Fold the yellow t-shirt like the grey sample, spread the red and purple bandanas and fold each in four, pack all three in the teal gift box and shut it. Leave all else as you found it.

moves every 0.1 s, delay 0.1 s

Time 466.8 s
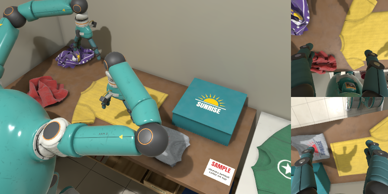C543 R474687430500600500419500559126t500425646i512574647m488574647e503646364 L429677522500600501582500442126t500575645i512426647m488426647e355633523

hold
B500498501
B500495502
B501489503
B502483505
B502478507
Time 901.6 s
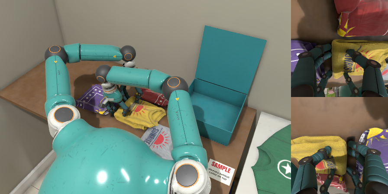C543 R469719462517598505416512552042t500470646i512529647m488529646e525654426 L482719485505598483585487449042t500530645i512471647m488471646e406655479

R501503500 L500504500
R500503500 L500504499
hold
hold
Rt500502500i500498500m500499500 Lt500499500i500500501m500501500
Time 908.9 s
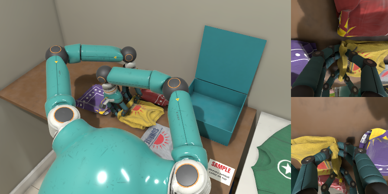C543 R469720462517598505415512551005t500478644i512500645m488500646e526655426 L482720484503598483585488449005t500521645i512498646m488499647e407656479

R500495500 L500495500
R500494500t500520492 L500494500
R500492500 L500492500
R501491500 L501491500
R501490499 L501490500
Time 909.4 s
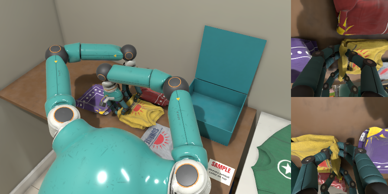C543 R469717462516599504415512551005t500479644i512500645m488500646e526654426 L482717484503598483585488449005t500520645i512498646m488499647e407655479

R501489499 L501489500
R502487499 L502487499
R502486499 L503486499
R502485499 L503485498
R503484499 L503485498
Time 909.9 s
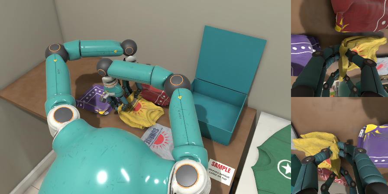C543 R470711462516599504415512551005t500479644i512500645m488500646e527650425 L483710484503598483585488449005t500520645i512498646m488499647e408653479

R503484498 L503484499
R503484498e502487496 L503483499
R504483498e502489497 L503483498
R503483498e502491497 L504483498
R503484498 L504484498499501501500
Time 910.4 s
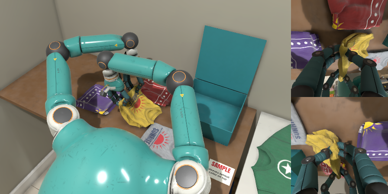C543 R472702461516599504415512551005t500479644i512500645m488500646e528645424 L485701483504598483585488449005t500520645i512498646m488499647e409650478

R503485498 L503485498
R503486498 L503486498e504491498
R503488498500500499500 L503488499
R502492499 L501492500
hold
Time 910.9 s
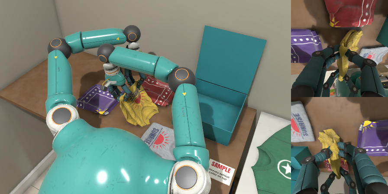C543 R474694460517599504415512551005t500479644i512500645m488500646e529641422 L487693482503598482585488449005t500520645i512498646m488499647e412646478

L500500500
hold
hold
R500497500501499500500 L500497500500499500500
R500494500 L500494500500498500500
R500492500501499501500 L501493500500498500500
